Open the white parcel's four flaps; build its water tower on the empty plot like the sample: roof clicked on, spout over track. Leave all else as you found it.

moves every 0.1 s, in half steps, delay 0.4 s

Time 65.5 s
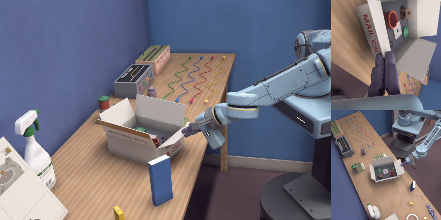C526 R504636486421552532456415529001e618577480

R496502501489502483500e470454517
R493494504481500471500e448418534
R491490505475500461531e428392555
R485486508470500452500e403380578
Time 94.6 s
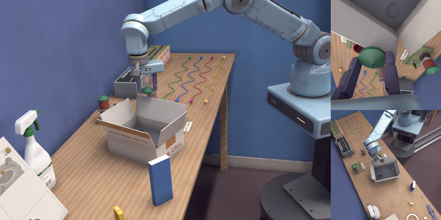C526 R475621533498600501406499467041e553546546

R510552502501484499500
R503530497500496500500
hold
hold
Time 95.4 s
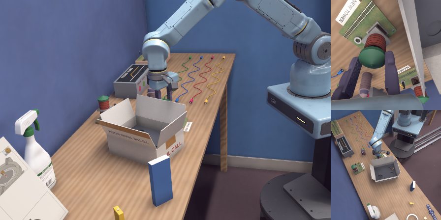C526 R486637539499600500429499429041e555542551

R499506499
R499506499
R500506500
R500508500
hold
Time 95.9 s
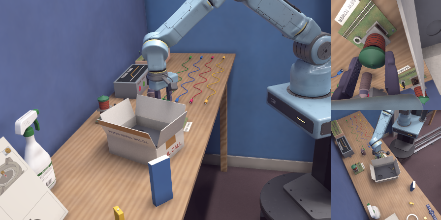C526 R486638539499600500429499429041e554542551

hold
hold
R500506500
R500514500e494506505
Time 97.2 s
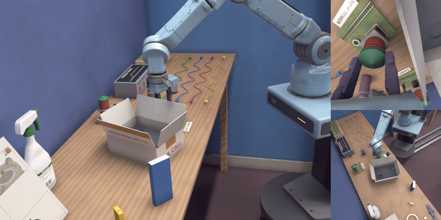C526 R486640538499600501429500429041e553544551

hold
hold
hold
hold
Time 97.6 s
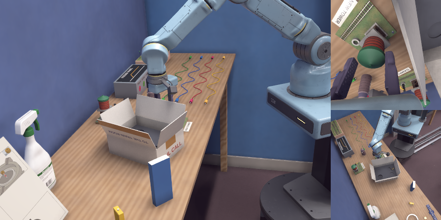C526 R485640539499600501429500429049e553544551

hold
R500480500
R501456499499498499496
R509434489497490494500
R515426475499480487500
R515436448498472483500
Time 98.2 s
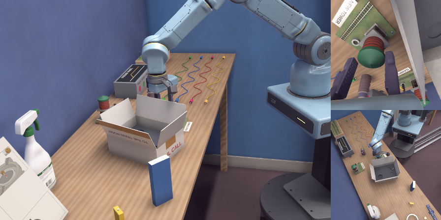C526 R485640538499600501429500429049e553544551

R509454424495468480500
R501482404494466476500
R499504392493464474500
R499532395491464476500
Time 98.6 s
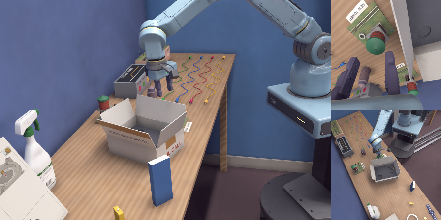C526 R487625534505600500437503422045e556540552

R503552405487464477500
R506574429485466478500
R506586454488470481500
R505572476492482488500
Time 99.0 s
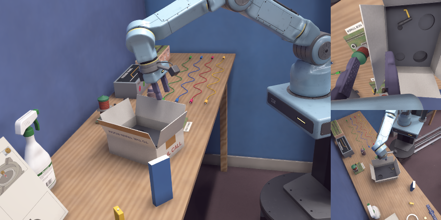C526 R488622513523597499460508409045e551550545

R502552490
R501526499
R500508500499500499500
hold
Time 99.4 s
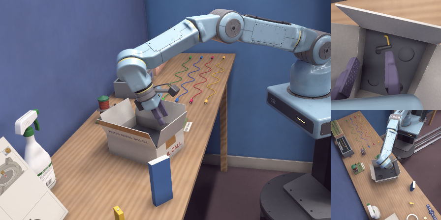C526 R489638500538592498484505401045e542572537

R499500501
R500502500
R497516500501502499500
R496532498504504496500
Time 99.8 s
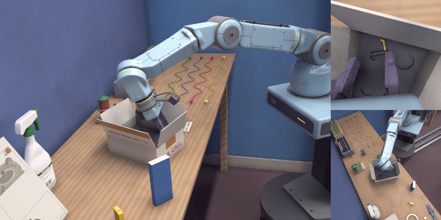C526 R489643499540592497485503401045e540578536

R496542498
R500542500
R501528501
R501514504500500500488
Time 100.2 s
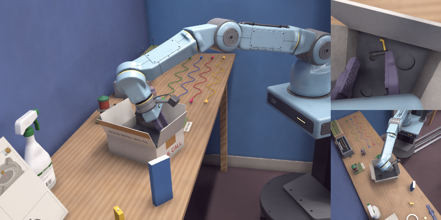C526 R489645499540592497484504401045e540579536

hold
R500500503
hold
hold
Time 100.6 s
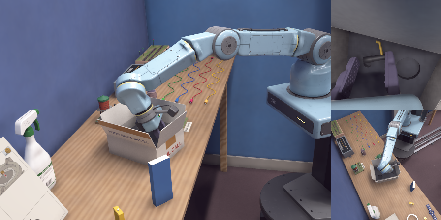C526 R489653499541591498484506401045e538585535

R500500500500500500495
hold
hold
R500476500
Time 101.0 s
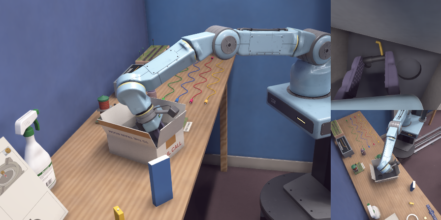C526 R489653500541591498484505401036e538585536

R500448503
R502416509
R508398517500502500500
R515394537
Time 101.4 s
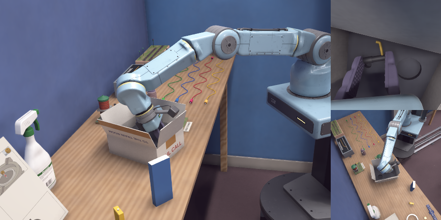C526 R489653500541591498484506402036e538585536

R520406558500502500500
R528436578500502500500
R536470589500504500500
R542506597
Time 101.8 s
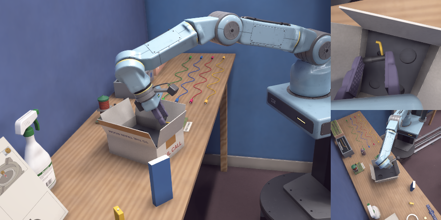C526 R490631504541591498482505402036e542569539

R549534598501502499500
R554556594501504499500
R556568587
R556576579500504500500
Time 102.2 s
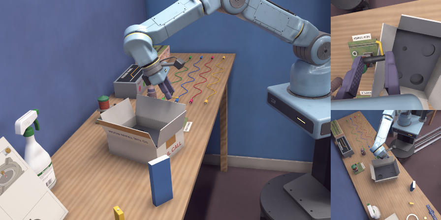C526 R498623523540591496480504402036e549549551

R556582570e497494538
R553586560500502500500
R546590550500502500500
R528576531501502499500
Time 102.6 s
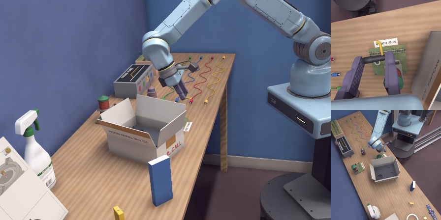C526 R509635540541591495478505403036e552542558

R514558515
R506532503
hold
R500500500
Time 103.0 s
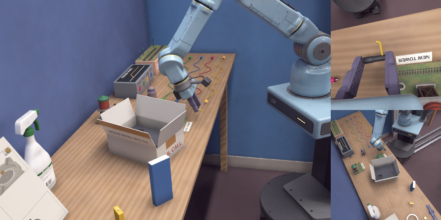C526 R520655552541591494476504403036e549545566

hold
hold
R500504500
R499508499
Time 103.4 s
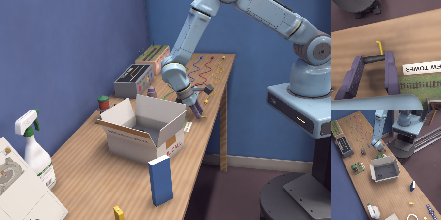C526 R521660553541591494476505403036e547547565

R499510499
R500510500
hold
R500502500500500500510
R500502500500500500507
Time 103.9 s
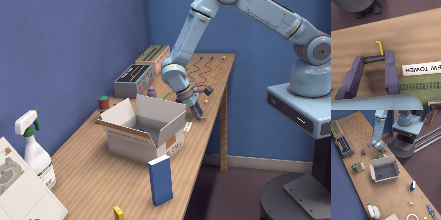C526 R520661553541591494476505403036e547548565

R500500497
R499496496
R500492497
R500484500504506502500
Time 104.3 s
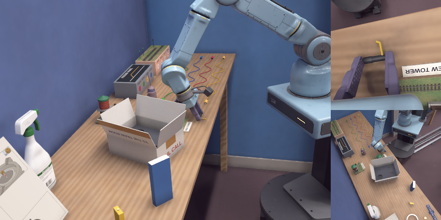C526 R520661553541591494476505403043e546549565

R500478503511514503500
R498480504528532507500
R497486508543550509476
R498492507552562515500
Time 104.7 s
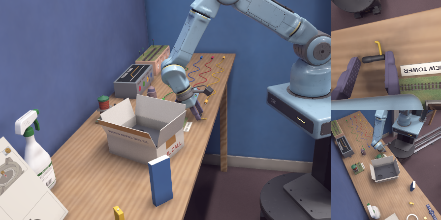C526 R520660552541591495474506404043e547547564

R499498511554566521500
R499502511551564524500
R499504511550564528500
R499502511549566533500
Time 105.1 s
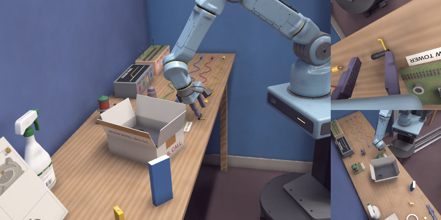C526 R520656554534594509443528423034e553544552

R499502511547564536500
R495504510544562539500
R495508510539556540500
R497510506530542532500
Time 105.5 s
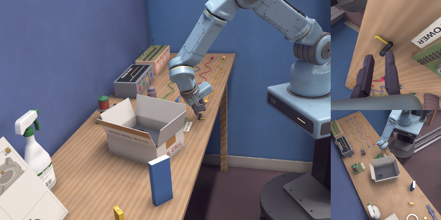C526 R520656556525593527413534465019e558545538

R498510504520528522500
R500508503511516512500
R500504500504504504500
R500500500
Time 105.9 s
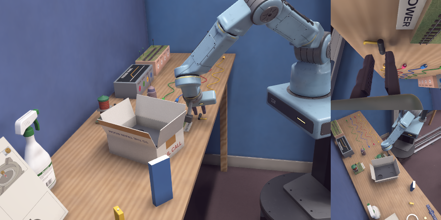C526 R519657558515587547401509514019e565553518

hold
hold
R500506500500502500500
R501512499
